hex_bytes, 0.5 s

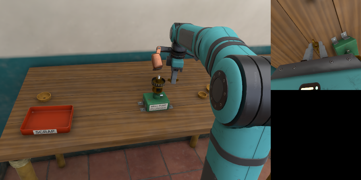R 204 506 822, 0 100 -1, -9 -1 -100, 21. Camera 1416, 3 57 82, 100 -5 0

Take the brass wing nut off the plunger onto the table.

8067F1A1380D7F99E8DB0
